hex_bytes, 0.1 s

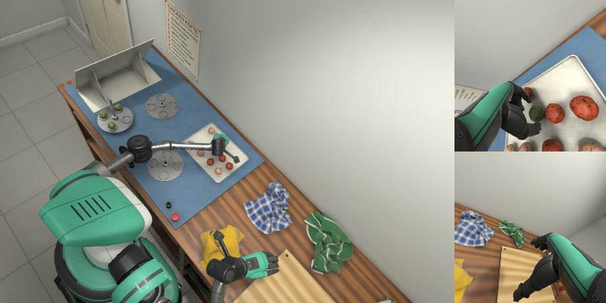R 237 1050 202, 23 97 6, 93 -24 28, 96, tips 15 -12 123, 21 106 124, 4 106 125, -13 107 122, -28 104 102. L 128 1302 792, -21 97 12, -48 0 -88, 29, tips 15 -16 124, 15 -78 125, 6 -43 74, -10 -40 66, -21 -39 60. Base. Camera 1354, 11 85 51, 99 -13 0

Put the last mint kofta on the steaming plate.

80080080080080080000080080080080080080080080080080080080080080080080B7FA815800800800C1680080080080081F800800800800800800800800800800800800800
